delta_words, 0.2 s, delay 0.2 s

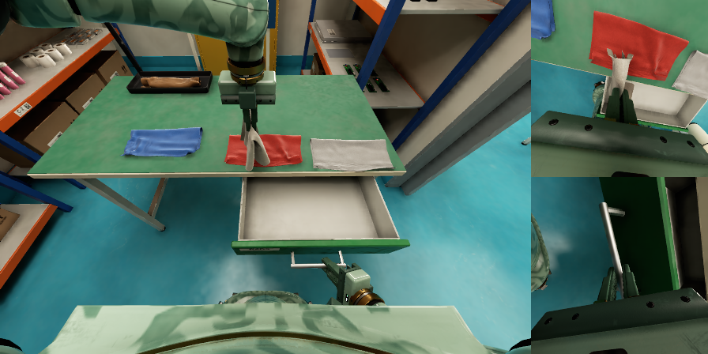R 174 559 72, -30 67 68, 0 -71 70, 11. L -36 297 355, 0 100 0, 100 0 0, 3. Base. Head 0 56. Camera 1262, 0 83 56, 100 0 0

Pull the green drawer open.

R left 2 up 3 near 17 tipnear 1 tipleft 1 close 11 L up 1 near 1 tipaway 0 close 3
